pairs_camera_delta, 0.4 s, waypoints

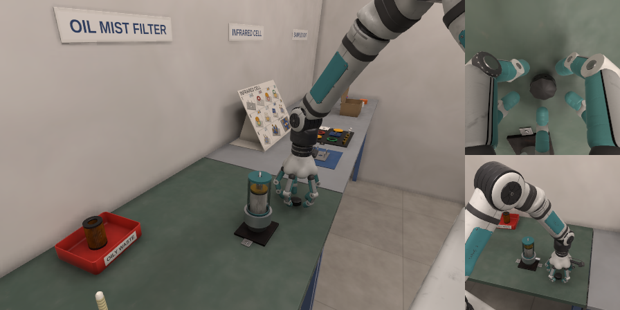R 199 131 831, -1 92 40, -7 40 -91, 63, tips 0 -39 146, 37 -12 146, 23 32 146, -24 32 146, -38 -13 146. Base. Camera 483, 1 -91 -40

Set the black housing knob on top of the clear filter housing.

position x=+0 y=+9 z=+2 rotation rx=+0.2 ry=+0.1 rz=-0.2 grip=-8 thumb thumb_x=+0 thumb_y=+3 thumb_z=-1 index index_x=-5 index_y=+2 index_z=-1 middle middle_x=-3 middle_y=-4 middle_z=-1 ring ring_x=+3 ring_y=-4 ring_z=-1 little little_x=+6 little_y=+2 little_z=-1 | base forward=+0 left=+0 turn_left=+0.0
